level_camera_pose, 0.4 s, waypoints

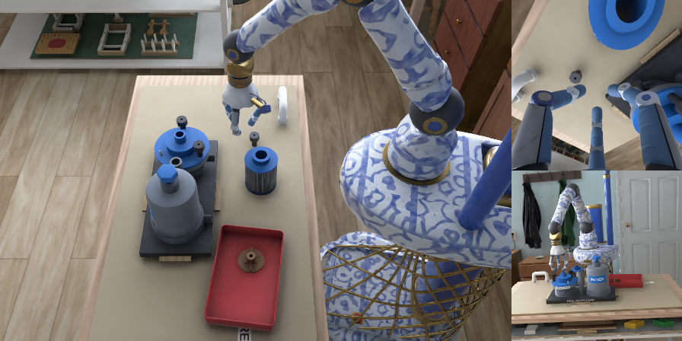R -39 936 902, -1 100 0, -97 -1 -25, 38, tips 0 -27 146, 23 14 146, -23 14 147. Base. Camera 1874, 0 78 62, 100 0 0
R490734475499600500403499475038t500500500i500500500m500500500 B500500500

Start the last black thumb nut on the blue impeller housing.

R499744483499600500437499422038i500499500
